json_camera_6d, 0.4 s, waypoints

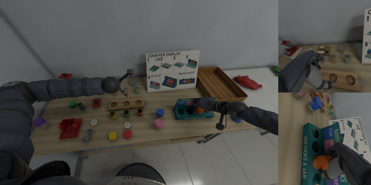R 400 104 682, 27 32 91, -79 -46 40, 27, tips 15 17 124, 15 73 125, 6 45 63, -10 43 56, -22 41 51. L -101 -13 645, 31 47 83, 55 62 -56, 47, tips 15 -4 124, 15 -89 125, 6 -43 74, -10 -40 66, -22 -39 59. Base. Camera 657, 0 -65 -76
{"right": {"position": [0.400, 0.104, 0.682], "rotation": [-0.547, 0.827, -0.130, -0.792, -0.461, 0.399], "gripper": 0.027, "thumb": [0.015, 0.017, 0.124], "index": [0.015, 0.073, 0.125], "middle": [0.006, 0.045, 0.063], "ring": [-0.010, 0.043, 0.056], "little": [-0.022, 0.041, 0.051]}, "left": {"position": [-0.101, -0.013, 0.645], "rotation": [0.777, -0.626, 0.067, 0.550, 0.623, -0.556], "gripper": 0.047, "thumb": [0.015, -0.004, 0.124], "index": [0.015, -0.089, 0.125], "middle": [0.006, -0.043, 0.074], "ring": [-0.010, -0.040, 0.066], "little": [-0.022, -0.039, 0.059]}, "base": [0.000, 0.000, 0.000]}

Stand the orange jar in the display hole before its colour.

{"right": {"position": [0.400, 0.104, 0.682], "rotation": [-0.547, 0.827, -0.130, -0.793, -0.461, 0.400], "gripper": 0.028, "thumb": [0.015, 0.016, 0.124], "index": [0.015, 0.075, 0.125], "middle": [0.006, 0.045, 0.063], "ring": [-0.010, 0.044, 0.055], "little": [-0.021, 0.041, 0.052]}, "left": {"position": [-0.101, -0.013, 0.645], "rotation": [0.777, -0.626, 0.065, 0.549, 0.623, -0.558], "gripper": 0.047, "thumb": [0.015, -0.004, 0.124], "index": [0.015, -0.089, 0.125], "middle": [0.006, -0.043, 0.074], "ring": [-0.010, -0.040, 0.066], "little": [-0.021, -0.039, 0.059]}, "base": [0.000, 0.000, 0.000]}
